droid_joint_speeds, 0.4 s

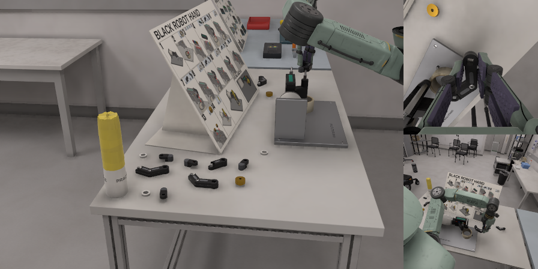R joints -40 111 74 116 64 94 -45, 596 -159 151, 0 -1 -100, -56 -83 1, 21. Torso joints 619. Base. Camera 102 1392 609, 47 -77 -43, -86 -51 -2

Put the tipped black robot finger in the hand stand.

[-0.29, 0.09, -0.22, -0.03, -0.19, 0.14, -1.54, 1.00, 0.001, 0.000, 0.000, 0.000]
